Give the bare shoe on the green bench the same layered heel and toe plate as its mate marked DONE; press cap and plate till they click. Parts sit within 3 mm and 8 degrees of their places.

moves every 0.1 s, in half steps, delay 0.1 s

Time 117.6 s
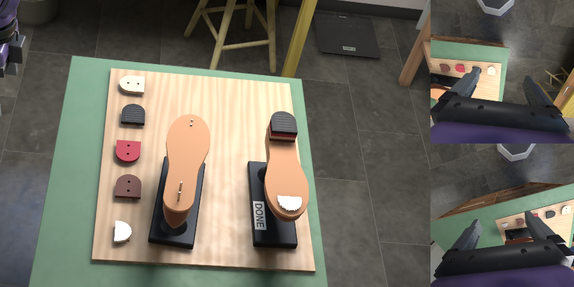C547 R437725473500600500508500600094e361706467 L455727586500600500508500600094e384711606

hold
B504500503
B514500509
B529500519
B543501528
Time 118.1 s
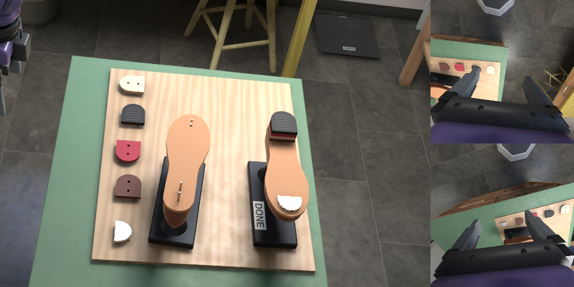C547 R438725474501600500508500600094e364706467 L456726587500600500508500600094e385711606

R516506503 L514508503 B554502536
B561502540
B564502541
B563502540
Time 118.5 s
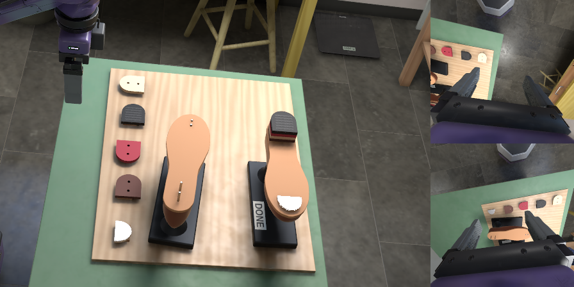C547 R472726487500600500497500600094e392706471 L477727602500600500497500600094e400711612

L496498502 B558502538
B550502532
B538501525
B524501515
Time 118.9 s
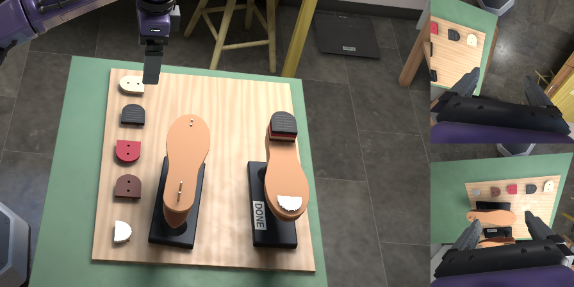C547 R501726504500600500486500599094e424706480 L494727619500600500486500599094e417711621

R488496495 L491494493 B510500506
hold
L492494493
hold
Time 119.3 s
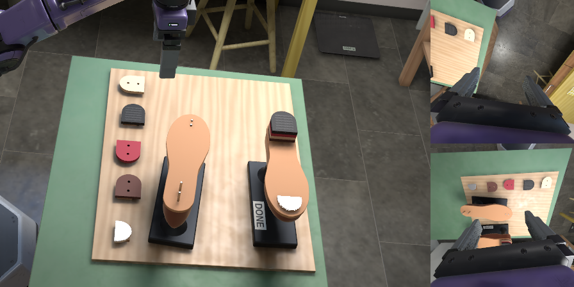C547 R505725506500600500485500599094e433706482 L495727621500600500485500599094e421711623

hold
hold
hold
hold
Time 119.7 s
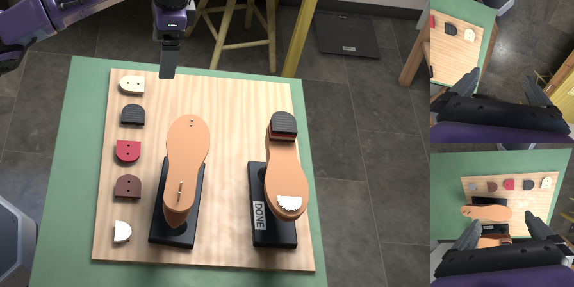C547 R505726506500600500485500599094e432706482 L496727621500600500485500599094e422711623

hold
hold
hold
R496508496500492500475
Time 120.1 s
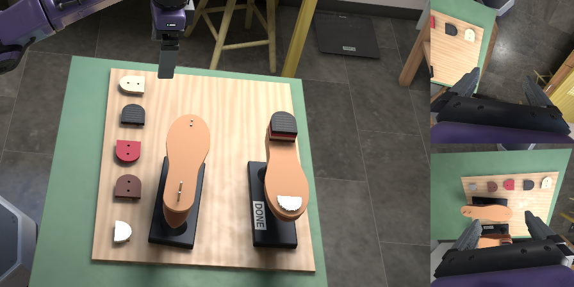C547 R505726506500600500485500599094e432706482 L496727621500600500485500599094e422711623

R491518491500482500500
R481536480500466500500
R476556474500452500500
R470576468500438500500
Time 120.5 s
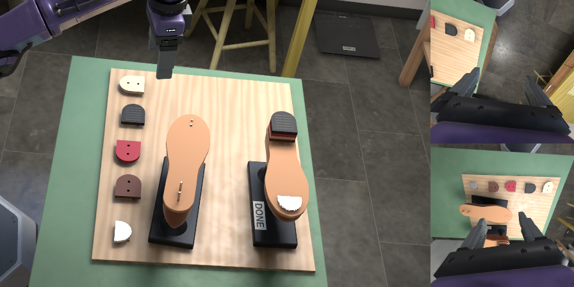C547 R503729505500600500474500597069e431706479 L496727621500600500485500599094e422711623

R468590467500428500500
R468598467500422500500
R472602470500420500500
R476604472500418500500
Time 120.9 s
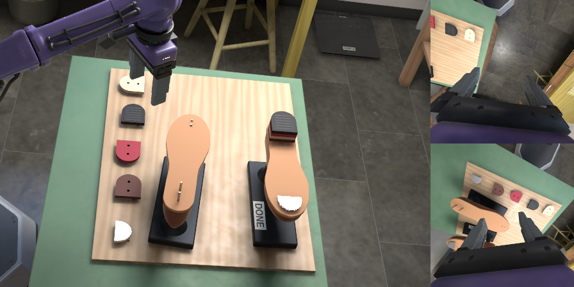C547 R498743499500600500440500580069e427709464 L496727621500600500485500599094e422711623

R480608476500418500500
R482610478500418500500
R485610481500420500500
R487610483500424500500
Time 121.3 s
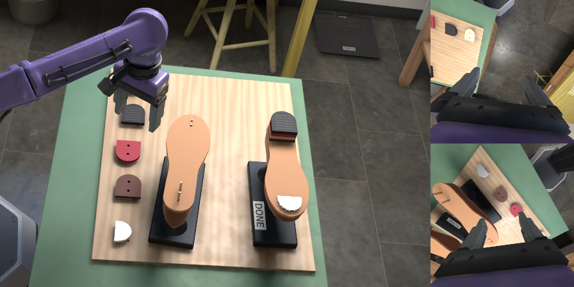C547 R495760495501600500411501546069e425716452 L496727621500600500485500599094e422711623

R491610487500428502500
R493612489500438502500
R495612492500450500500
R497612492502466500500
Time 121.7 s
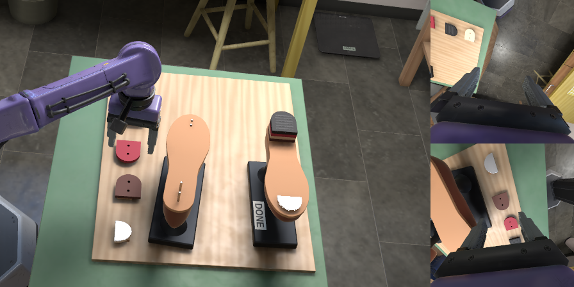C547 R494778493500600500400500509069e425724445 L496727621500600500485500599094e422711623

R498610494500480500500
R500600496
R502588498500496500500
R502566498
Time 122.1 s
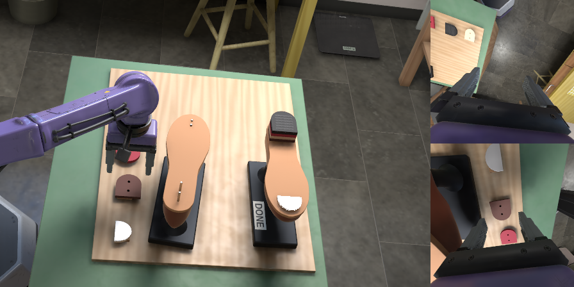C547 R494795492500600500400500497069e427730442 L496727621500600500485500599094e422711623

R502546498
R500528500
R500516500
R500508500
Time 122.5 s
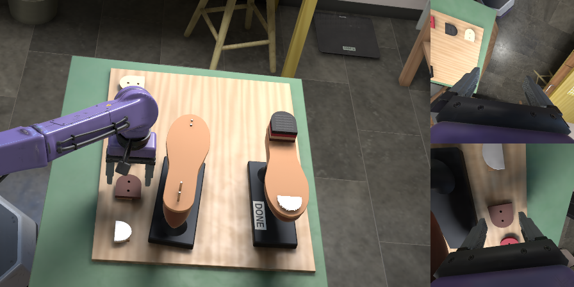C547 R494802492500600500400500496069e429734441 L496727621500600500485500599094e422711623

hold
hold
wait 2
R500504500500502500500
R500510500
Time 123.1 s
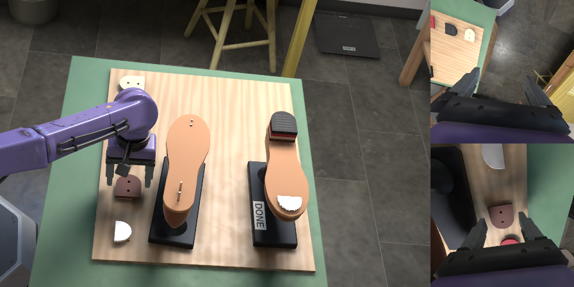C547 R494803492500600500400500496069e429734441 L496727621500600500485500599094e422711623

R502516500
R502518500500502500500
R502518500
R500518502
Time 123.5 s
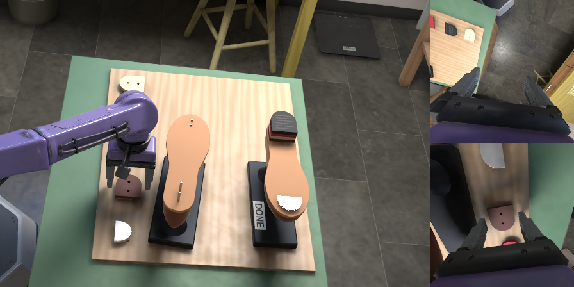C547 R494805492500600500400500498069e430735441 L496727621500600500485500599094e422711623

R500514502
R500510500
R500506500
hold
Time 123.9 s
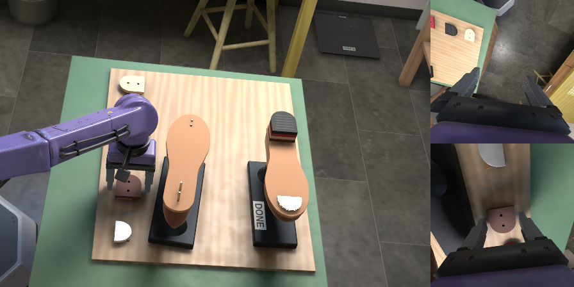C547 R494807492500600500400500498069e430735441 L496727621500600500485500599094e422711623

hold
R500500500500500500472
hold
hold
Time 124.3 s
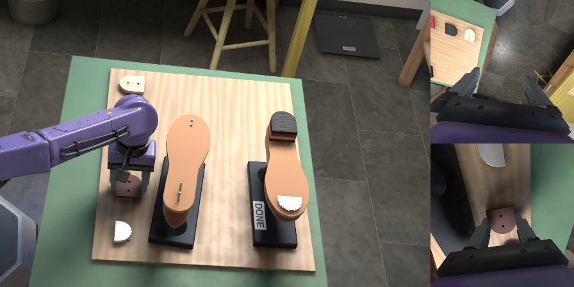C547 R494808492500600500400500498054e430735441 L496727621500600500485500599094e422711623

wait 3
R498490500
R498478500
R500458500500492500500
R500444500500484500500
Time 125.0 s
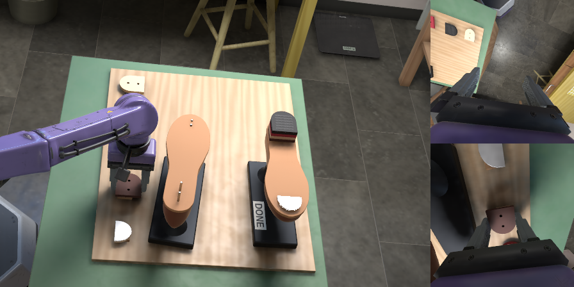C547 R494806492500600500400500498053e430735440 L496727621500600500485500599094e422711623

R502432498500466500500
R502430498500452500500
R502428496500434500500
R502428496500422500500
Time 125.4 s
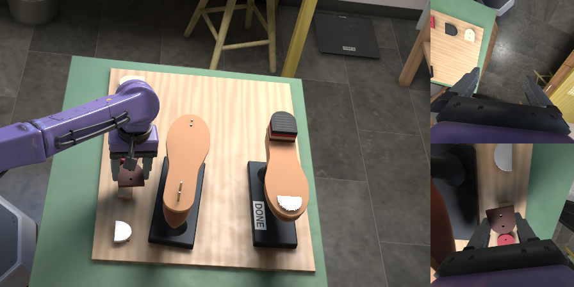C547 R495796492500600500402500480053e428732441 L496727621500600500485500599094e422711623

R504428494500416500500
R507426492500412500500
R509428491500410500500
R509428491500410500500
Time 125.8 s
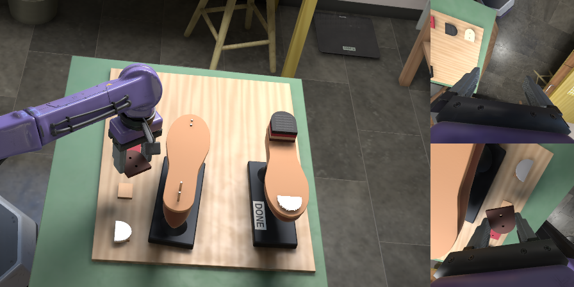C547 R495786491500600500417500444053e427728442 L496727621500600500485500599094e422711623

R511430487500410500500
R511430485500410500500
R516432481500410500500
R518432479500410500500
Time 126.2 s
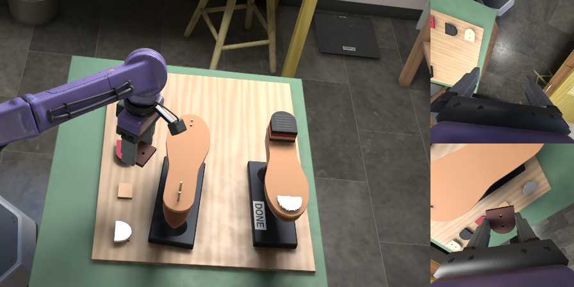C547 R497773489500600500459500409053e426724445 L496727621500600500485500599094e422711623

R522436474500410500500
R524440470500410498500
R529448464500410498500
R533454458500408498500
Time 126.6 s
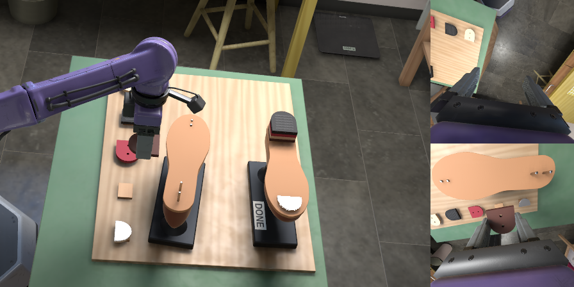C547 R501763485500600501507501400053e425720448 L496727621500600500485500599094e422711623

R538464453498408500500
R542472451498408500500
R544484447498410500500
R546496445500410500500
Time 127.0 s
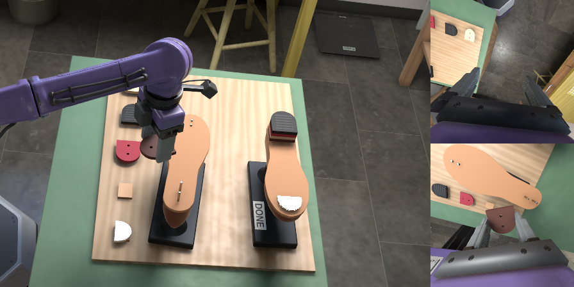C547 R506758477500600500553500415053e427718452 L496727621500600500485500599094e422711623

R546508445500410500500
R544516447500410498500
R542526449500416498500
R538532453500422498500
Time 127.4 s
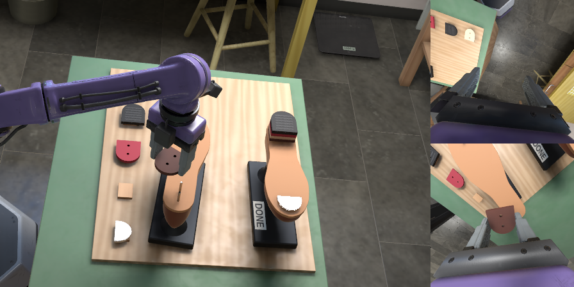C547 R513759469500600500587500450053e432719455 L496727621500600500485500599094e422711623

R531532462500436500500
R522528474500448500500
R513520485498466500500
R504514494498478500500
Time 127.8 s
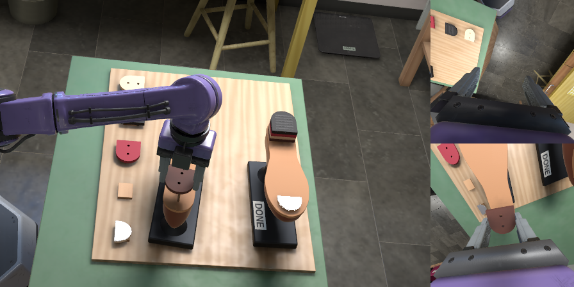C547 R518764463500600501598500483053e436722455 L496727621500600500485500599094e422711623

hold
R498504500500496500500
R500500500
hold
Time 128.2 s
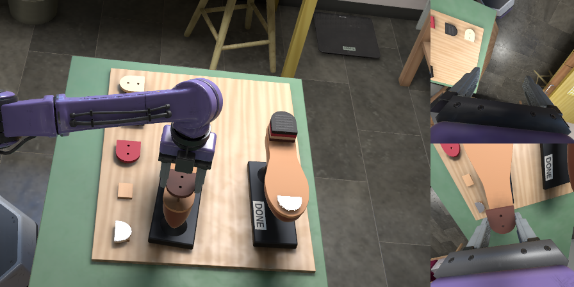C547 R519765462500600500599500489053e436723455 L496727621500600500485500599094e422711623

hold
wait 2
R500504502
R500508502
R500512502
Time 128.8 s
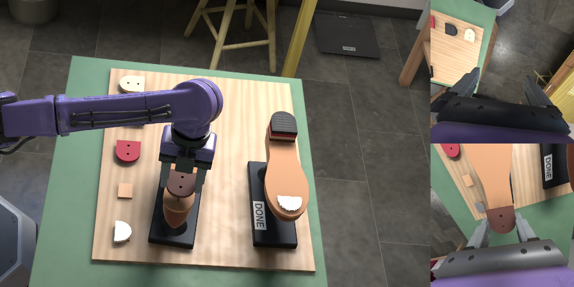C547 R519765463500600500599500489053e436723455 L496727621500600500485500599094e422711623

R500512502
R500512502
R500512502
R500514500
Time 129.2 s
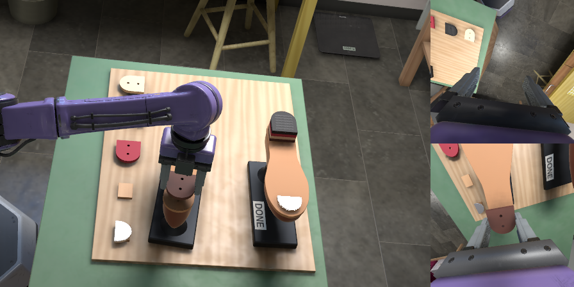C547 R519767463500600500599500489053e436724454 L496727621500600500485500599094e422711623

R500514500
hold
hold
hold
